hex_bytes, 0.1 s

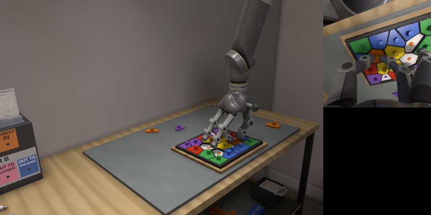R 253 435 920, 0 100 0, -93 0 -37, 12, tips 0 -19 176, 30 111 167, 0 17 179, -30 111 168. Base. Camera 487, -1 32 95, 100 4 0

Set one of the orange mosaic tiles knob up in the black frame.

7FA7F57B5800800800D908007EC7FE8008597C18008157FE8008537C8800800800
